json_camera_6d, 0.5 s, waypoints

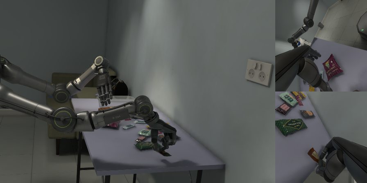R 114 271 1397, 8 100 2, 75 -7 66, 0, tips 21 40 128, 22 62 130, 8 51 86, -12 48 77, -26 47 69. L -192 55 1877, 26 95 18, 8 -21 98, 114, tips 18 13 147, 25 -124 148, 5 -124 149, -15 -125 145, -33 -123 122. Camera 613, 9 -97 -21
{"right": {"position": [0.114, 0.271, 1.397], "rotation": [-0.658, 0.039, 0.752, 0.749, -0.071, 0.658], "gripper": 0.000, "thumb": [0.021, 0.040, 0.128], "index": [0.022, 0.062, 0.130], "middle": [0.008, 0.051, 0.086], "ring": [-0.012, 0.048, 0.077], "little": [-0.026, 0.047, 0.069]}, "left": {"position": [-0.192, 0.055, 1.877], "rotation": [-0.963, 0.238, 0.125, 0.076, -0.205, 0.976], "gripper": 0.114, "thumb": [0.018, 0.013, 0.147], "index": [0.025, -0.124, 0.148], "middle": [0.005, -0.124, 0.149], "ring": [-0.015, -0.125, 0.145], "little": [-0.033, -0.123, 0.122]}}

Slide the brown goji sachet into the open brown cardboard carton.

{"right": {"position": [0.094, 0.254, 1.418], "rotation": [-0.677, 0.039, 0.735, 0.732, -0.076, 0.677], "gripper": 0.000, "thumb": [0.021, 0.041, 0.127], "index": [0.023, 0.061, 0.129], "middle": [0.008, 0.052, 0.087], "ring": [-0.012, 0.048, 0.077], "little": [-0.025, 0.047, 0.069]}, "left": {"position": [-0.191, 0.055, 1.877], "rotation": [-0.963, 0.238, 0.125, 0.076, -0.205, 0.976], "gripper": 0.114, "thumb": [0.018, 0.013, 0.147], "index": [0.025, -0.124, 0.148], "middle": [0.005, -0.124, 0.149], "ring": [-0.015, -0.125, 0.145], "little": [-0.033, -0.123, 0.122]}}
